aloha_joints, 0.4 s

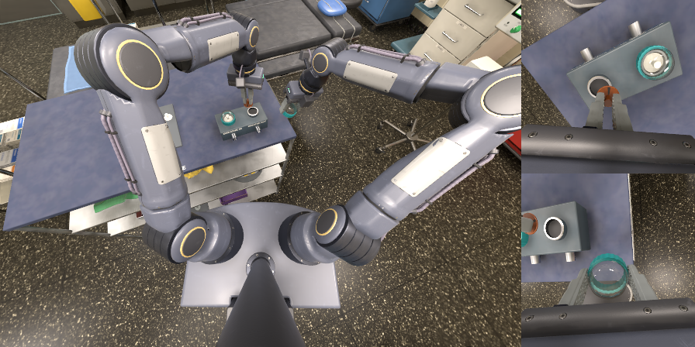R joints 26 37 55 97 -44 59 -157, 501 -104 122, 17 28 -95, 34 -92 -21, 55. L joints -21 43 2 72 -21 73 21, 538 51 126, 1 0 -100, 17 98 0, 11. Torso joints 507. Base. Camera 32 -1 616, 39 0 -92, 1 -100 0
[-0.375, 0.757, 0.039, 1.261, -0.366, 1.278, 0.363, 0.10, 0.454, 0.642, 0.963, 1.691, -0.759, 1.033, -2.740, 0.50, 0.507, 0.000, 0.000, 0.000]

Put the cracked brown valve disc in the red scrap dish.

[-0.254, 0.602, -0.015, 1.384, -0.348, 1.255, 0.340, 0.07, 0.453, 0.642, 0.963, 1.691, -0.760, 1.034, -2.739, 0.40, 0.507, 0.000, 0.000, 0.000]
